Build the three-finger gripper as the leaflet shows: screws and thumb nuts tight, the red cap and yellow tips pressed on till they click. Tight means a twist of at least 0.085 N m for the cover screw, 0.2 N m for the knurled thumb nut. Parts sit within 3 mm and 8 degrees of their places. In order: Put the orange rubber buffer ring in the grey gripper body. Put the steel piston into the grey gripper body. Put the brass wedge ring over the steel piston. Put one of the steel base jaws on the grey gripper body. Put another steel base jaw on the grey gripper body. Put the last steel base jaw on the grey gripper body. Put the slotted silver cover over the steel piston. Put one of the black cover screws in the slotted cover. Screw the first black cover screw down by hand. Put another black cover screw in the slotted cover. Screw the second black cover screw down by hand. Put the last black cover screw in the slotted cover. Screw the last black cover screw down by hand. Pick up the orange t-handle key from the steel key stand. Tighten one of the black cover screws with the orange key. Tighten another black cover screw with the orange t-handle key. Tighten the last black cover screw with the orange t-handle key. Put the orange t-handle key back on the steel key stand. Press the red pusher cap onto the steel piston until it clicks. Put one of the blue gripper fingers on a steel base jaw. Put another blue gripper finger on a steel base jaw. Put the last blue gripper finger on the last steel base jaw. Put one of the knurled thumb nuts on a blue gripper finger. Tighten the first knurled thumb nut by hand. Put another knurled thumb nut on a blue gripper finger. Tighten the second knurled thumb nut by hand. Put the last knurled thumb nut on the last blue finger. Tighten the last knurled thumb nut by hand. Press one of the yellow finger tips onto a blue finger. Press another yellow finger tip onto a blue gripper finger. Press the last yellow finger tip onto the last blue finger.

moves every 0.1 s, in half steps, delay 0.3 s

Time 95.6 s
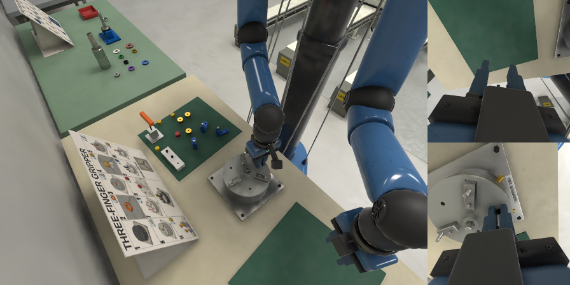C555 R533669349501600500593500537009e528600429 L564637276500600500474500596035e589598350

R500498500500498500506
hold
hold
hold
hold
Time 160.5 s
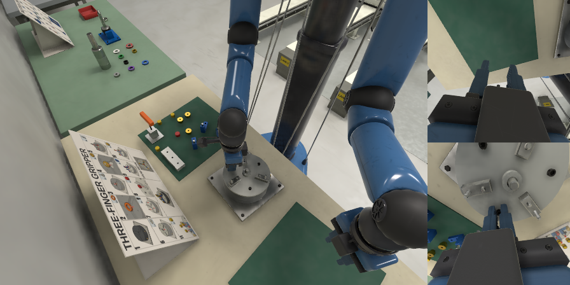C555 R509669347500600500500500400009e521598425 L564637276500600500474500596035e589598350

R499500502503608499500
R499500502500608500500
R499500502500608500500
R499500502500608500500
R499500502500608500500
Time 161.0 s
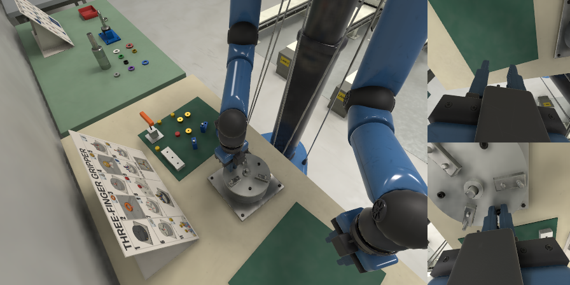C555 R509669347500600500414500449009e521598425 L564637276500600500474500596035e589598350

R501500503501608498500
R501500503501608498500
R501500503502608501500
R501500503502608501500
R501500503501608498500
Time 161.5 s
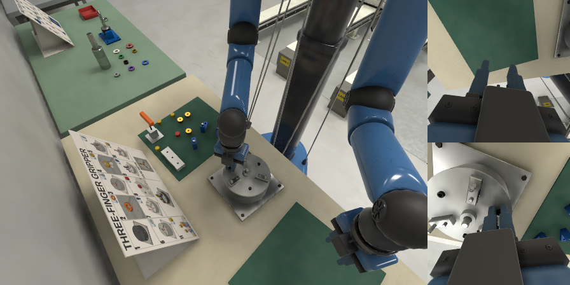C555 R509669347500600500418501557009e521598425 L564637276500600500474500596035e589598350

R501500503501608498500
R502498501500608500500
R502498501500608500500
R502498501500608500500
R502498501500608500500
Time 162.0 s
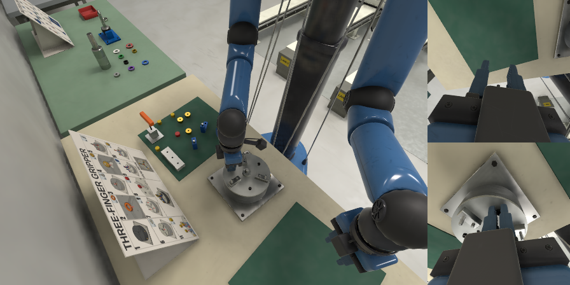C555 R509669347500600500497500600009e521598425 L564637276500600500474500596035e589598350

R502498501500608500500
R500498500501608498500
R500498500501600498500
R500498500500562500500
hold
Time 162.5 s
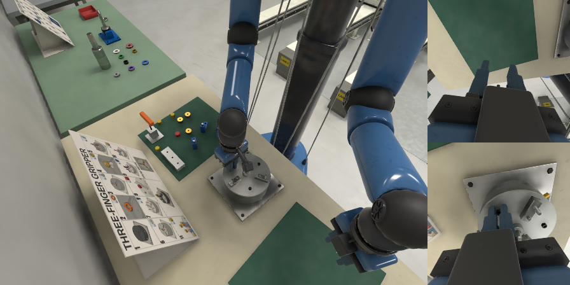C555 R509669347500600500585500553009e521598425 L564637276500600500474500596035e589598350

hold
R500498500500500500500
hold
R500498500500500500506
hold
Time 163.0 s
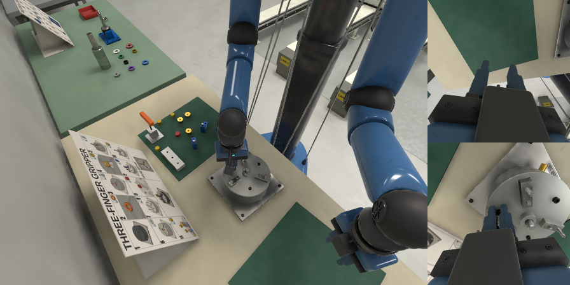C555 R509669347501600500600499508009e521598425 L564637276500600500474500596035e589598350

hold
hold
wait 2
R502500501500492500500
R502500501500454500500
R499500502500414500500
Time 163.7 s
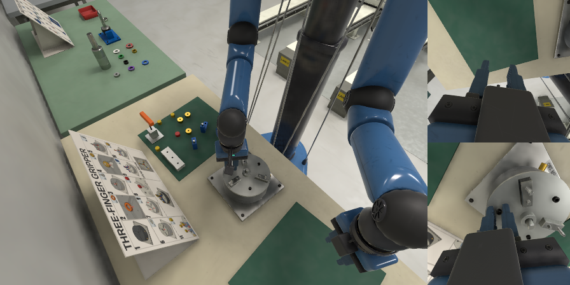C555 R509669347501600500600499508015e521598425 L564637276500600500474500596035e589598350

R499500502500396500500
R500500500500392500500
R500500500498392499500
R500500500498392499500
R500500500500392500500
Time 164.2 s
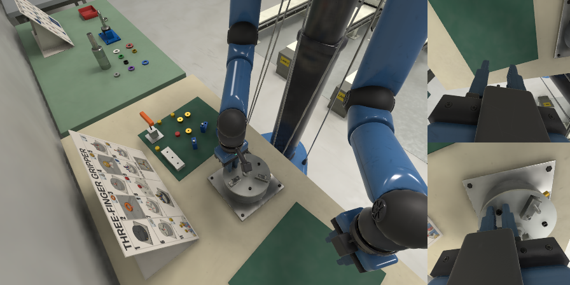C555 R509669347500600500567499574015e521598425 L564637276500600500474500596035e589598350

R500498500499392502500
R500498500500392500500
R502500501500392500500
R500500500500390500500
R499500502500390500500
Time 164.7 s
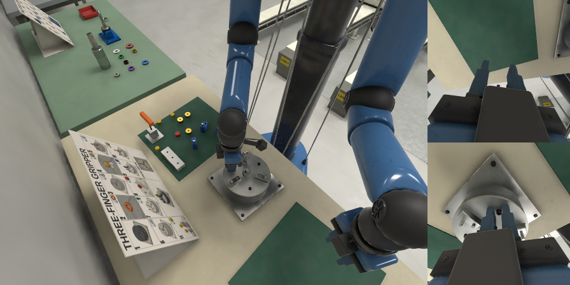C555 R509669347500600500470500595015e521598425 L564637276500600500474500596035e589598350

R500498500500392500500
R500500500500392500500
R500500500500392500500
R499500502500392500500
R501498503500392500500
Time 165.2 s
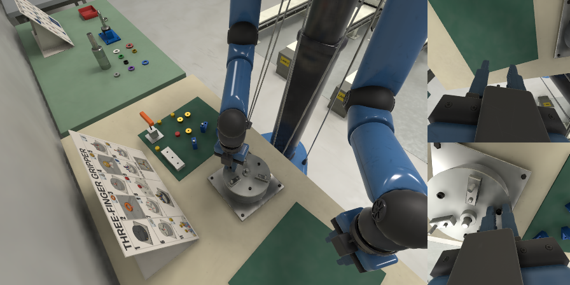C555 R509669347500600500402500521015e521598425 L564637276500600500474500596035e589598350

R502498501498392499500
R500500500498392499500
R498500499500392500500
R500500500499392502500
R500498500499392502500
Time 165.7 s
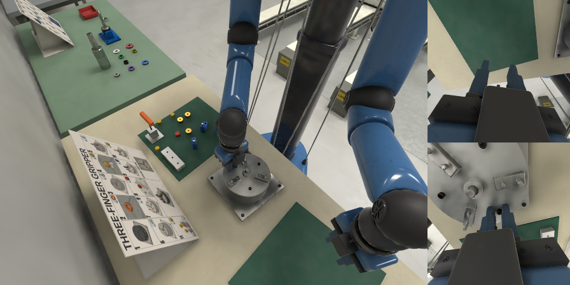C555 R509669347500600500425500434015e521598425 L564637276500600500474500596035e589598350

R500500500500390500500
R500498500500392500500
R500500500500392500500
R502500501500392500500
R500498500498392499500
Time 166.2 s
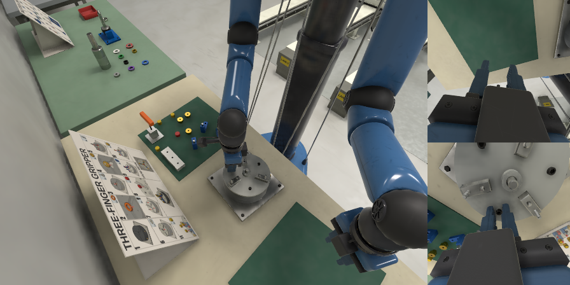C555 R509669347500600500529500404015e521598425 L564637276500600500474500596035e589598350

R499500502498400499500
R500500500500438500500
R500500500500478500500
hold
R500500500500500500493
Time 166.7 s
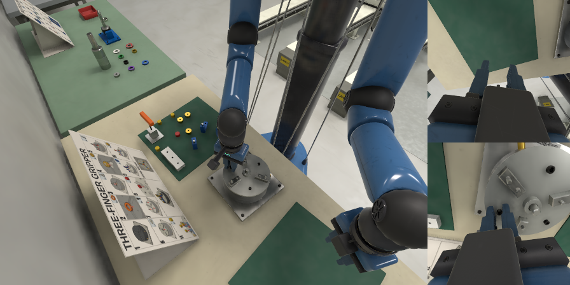C555 R509669347500600500592500460015e521598425 L564637276500600500474500596035e589598350

hold
R502500501
hold
R501500503500508500500
R501500503500548500497
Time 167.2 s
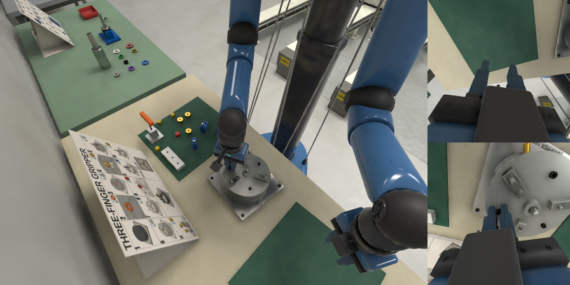C555 R509669347500600500593500464009e521598425 L564637276500600500474500596035e589598350

R501500503500588500500
R501500503500604500500
R501500503503608499500
R502500501503610499500
R502500501500610500500
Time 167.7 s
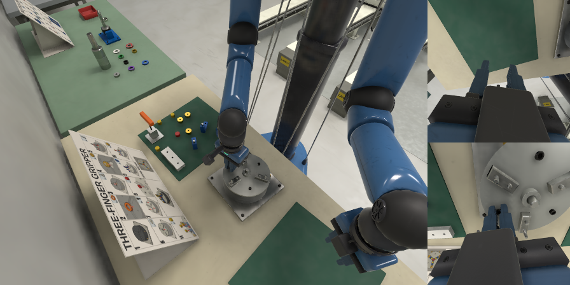C555 R509669347500600499568500427009e521598425 L564637276500600500474500596035e589598350

R502500501500608500500
R502500501500608500500
R502500501501608498500
R502500501501608498500
R502500501500608500500
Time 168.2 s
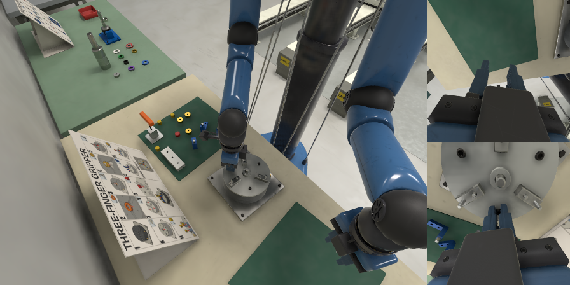C555 R509669347500600500471500404009e521598425 L564637276500600500474500596035e589598350

R502500501500608500500
R502500501501608498500
R502500501501608498500
R502500501501610498500
R500500500500608500500
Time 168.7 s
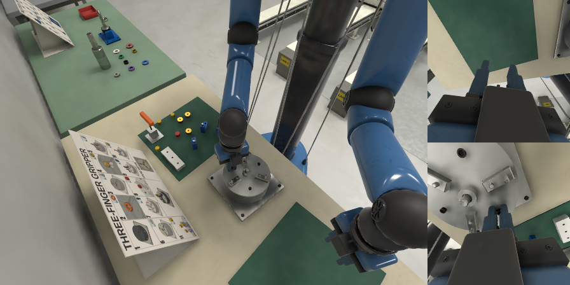C555 R509669347500600500403500477009e521598425 L564637276500600500474500596035e589598350

R500500500500608500500
R500500500501608498500
R500500500501608498500
R500500500500608500500
R500498500500608500500
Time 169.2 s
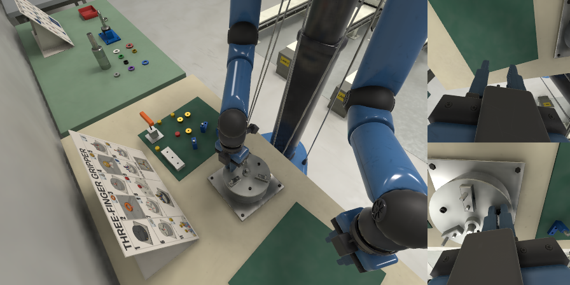C555 R509669347500600500431500572009e521598425 L564637276500600500474500596035e589598350

R500498500500608500500
R500498500500608500500
R499498502500608500500
R499498502500610500500
R501498503500610500500
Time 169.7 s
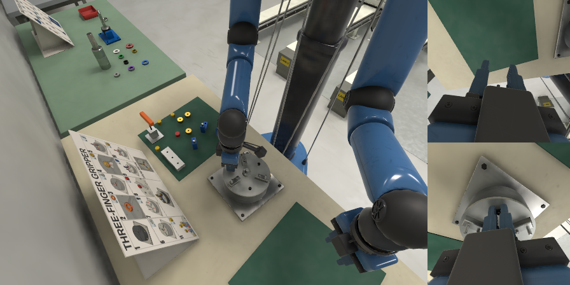C555 R509669347500600500527500596009e521598425 L564637276500600500474500596035e589598350

R501498503500608500500
R501498503501600498500
R501498503500562500500
R501498503502522501500
hold
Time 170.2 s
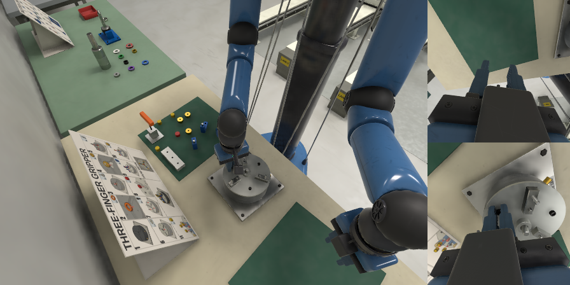C555 R509669347500600499597500525009e521598425 L564637276500600500474500596035e589598350

hold
R501498503500498500506
hold
hold
hold
R500500500500492500500
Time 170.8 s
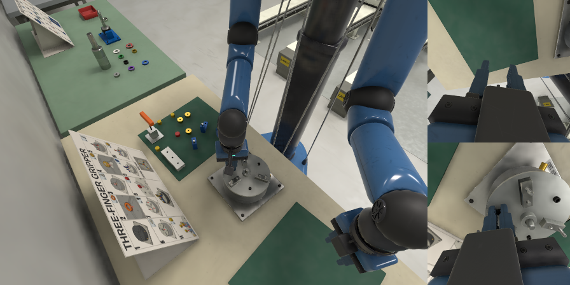C555 R509669347500600500600500507009e521598425 L564637276500600500474500596035e589598350

R501500498500454500500
R501500498500412500500
R500500500500394500500
R499498502500392500500
R499498502500392500500
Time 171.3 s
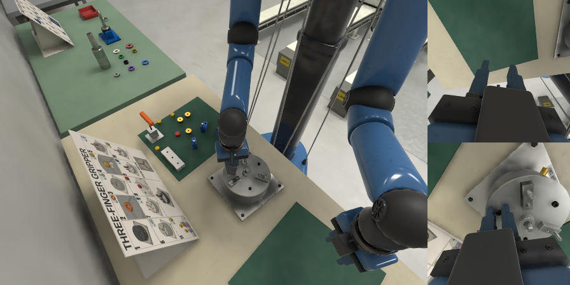C555 R509669347500600500597500522015e521598425 L564637276500600500474500596035e589598350

R500500500500392500500
R500500500500392500500
R500500500500390500500
R500500500500392500500
R500500500500392500500
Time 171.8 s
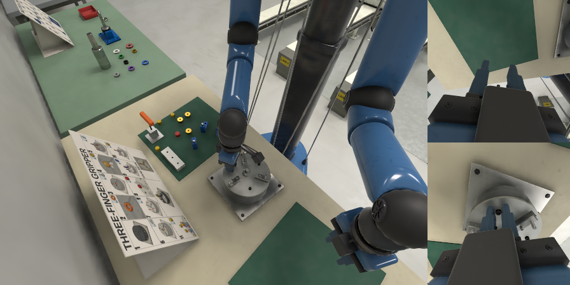C555 R509669347500600500531500595015e521598425 L564637276500600500474500596035e589598350

R500498500500392500500
R499498502500392500500
R499500502500392500500
R502500501500392500500
R500500500500392500500
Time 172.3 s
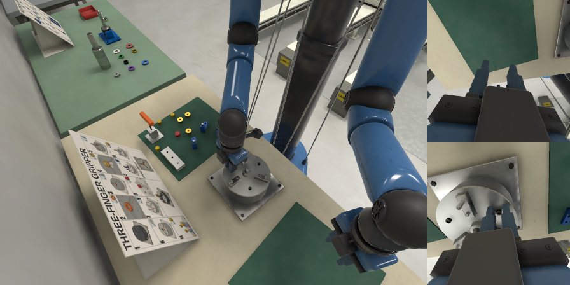C555 R509669347500600500426500567015e521598425 L564637276500600500474500596035e589598350

R500498500500392500500
R500498500500392500500
R500500500500392500500
R500500500500392500500
R500500500500392500500
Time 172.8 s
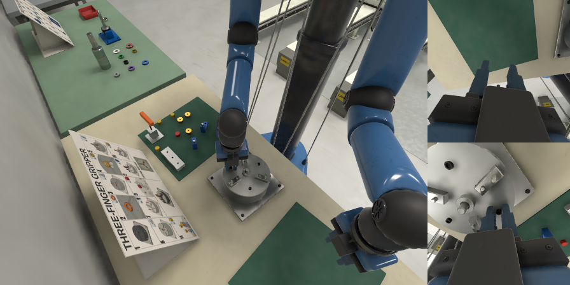C555 R509669347500600500405500470015e521598425 L564637276500600500474500596035e589598350

R500500500500390500500
R500500500498392499500
R502498501498392499500
R501500503500392500500
R500500500499392502500
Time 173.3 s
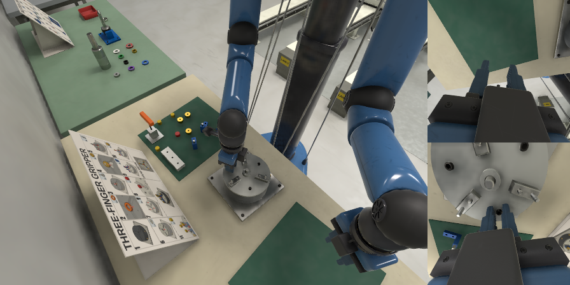C555 R509669347500600500468500405015e521598425 L564637276500600500474500596035e589598350

R500498500499392502500
R500498500500390500500
R500500500500398500500
R500500500500438500500
hold
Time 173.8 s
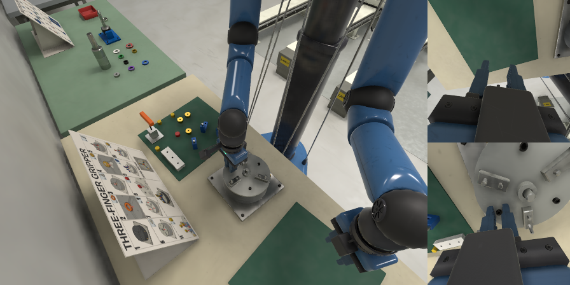C555 R509669347500600500565500424015e521598425 L564637276500600500474500596035e589598350

hold
R500500500500500500493
hold
hold
hold
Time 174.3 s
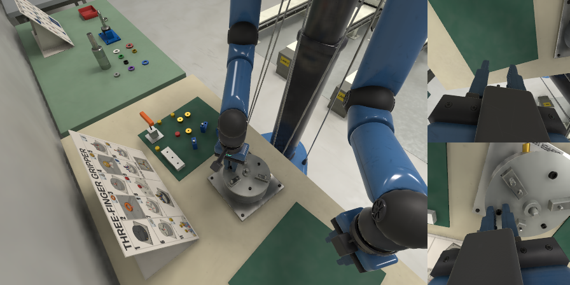C555 R509669347500600500593500464015e521598425 L564637276500600500474500596035e589598350

R502500501498508499500
R502500501498546499500
R500500500501588498497
R500500500501604498500
R500500500500608500500
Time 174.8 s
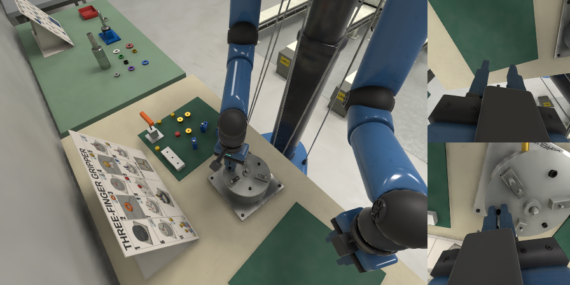C555 R509669347500600499590500457009e521598425 L564637276500600500474500596035e589598350

R500500500502610501500
R500500500502608501500
R502500501500608500500
R502500501500608500500
R501500503500608500500
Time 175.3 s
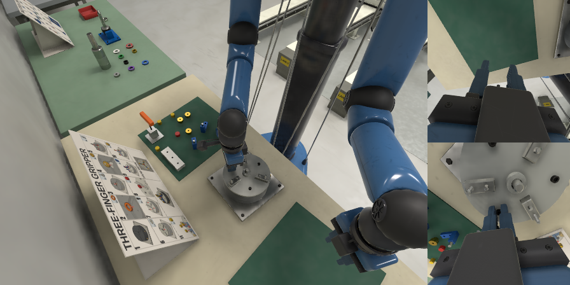C555 R509669347500600500512500401009e521598425 L564637276500600500474500596035e589598350

R499500502500608500500
R499500502501608498500
R501500503501610498500
R502500501500610500500
R502500501502608501500
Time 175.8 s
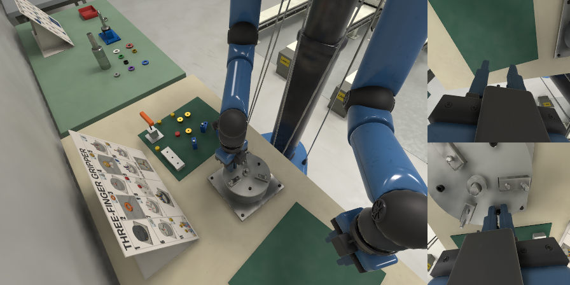C555 R509670347500600500415500448009e521598425 L564637276500600500474500596035e589598350

R501500503501608498500
R501500503501608498500
R501500503500608500500
R502500501500608500500
R502500501501608498500
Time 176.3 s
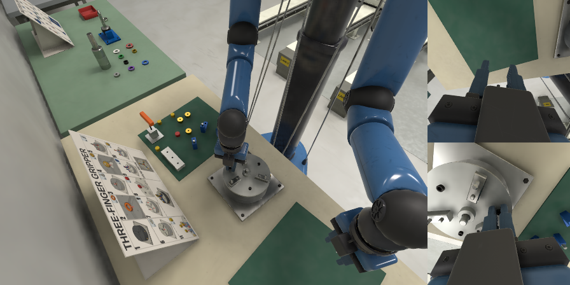C555 R509670347500600500408500538009e521598425 L564637276500600500474500596035e589598350

R502500501501608498500
R502498501502608501500
R502498501502608501500
R500498500500608500500
R499498502498608499500
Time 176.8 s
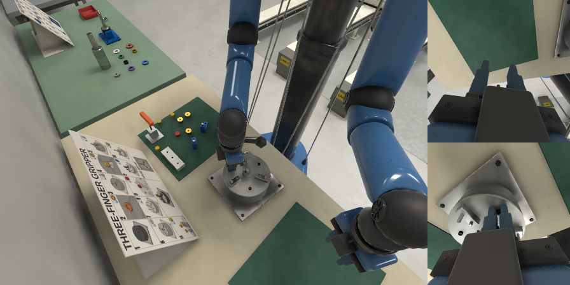C555 R509670347500600500486500599009e521598425 L564637276500600500474500596035e589598350

R499498502500610500500
R502498501501610498500
R502498501500608500500
R502498501500600500500
R501498503500562500500
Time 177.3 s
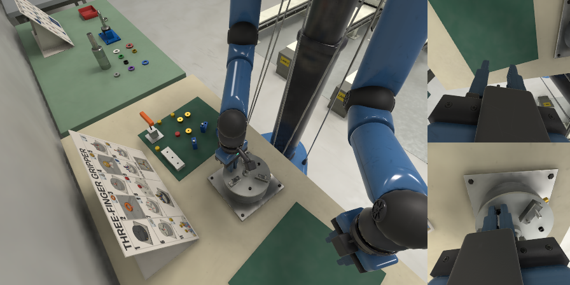C555 R509670347500600500579500562009e521598425 L564637276500600500474500596035e589598350

hold
hold
hold
R501498503500500500506
hold
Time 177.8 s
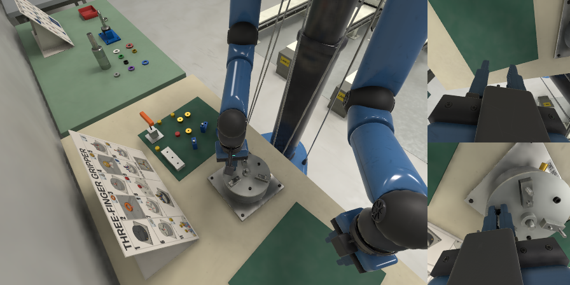C555 R509670347500600500600500507009e521598425 L564637276500600500474500596035e589598350

hold
R500498500
R500500500500490500500
R500500500500452500500
R500500500500412500500
R500498500500396500500
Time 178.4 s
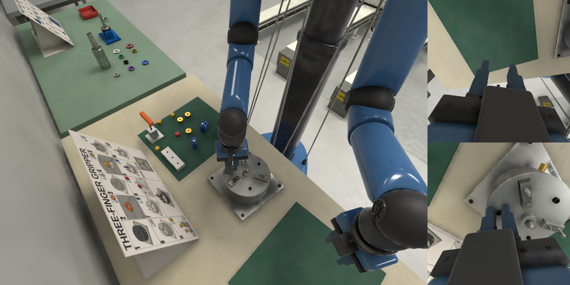C555 R509670347500600500600500507015e521598425 L564637276500600500474500596035e589598350

R500498500500392500500
R500500500500392500500
R500500500500392500500
R500500500500392500500
R500500500500392500500
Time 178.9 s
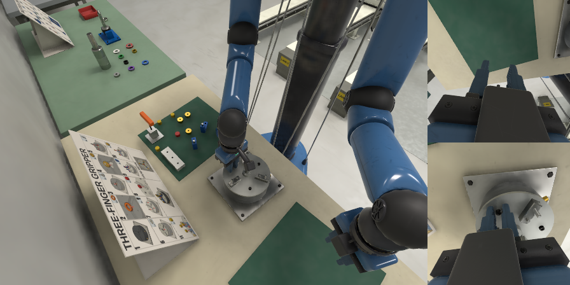C555 R509669347500600500567500574015e521598425 L564637276500600500474500596035e589598350

R500500500500392500500
R500498500500392500500
R499498502500390500500
R499500502500392500500
R501500503500392500500
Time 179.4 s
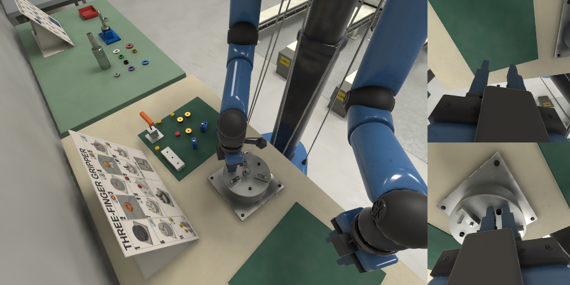C555 R509670347500600500470500595015e521598425 L564637276500600500474500596035e589598350

R500500500500392500500
R500500500500392500500
R500498500500392500500
R500500500500392500500
R500500500500392500500
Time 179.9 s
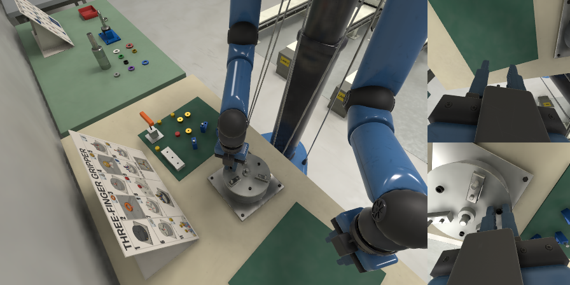C555 R509670347500600500402500521015e521598425 L564637276500600500474500596035e589598350

R500498500498392499500
R500498500498392499500
R500500500500392500500
R500500500500392500500
R502500501500392500500
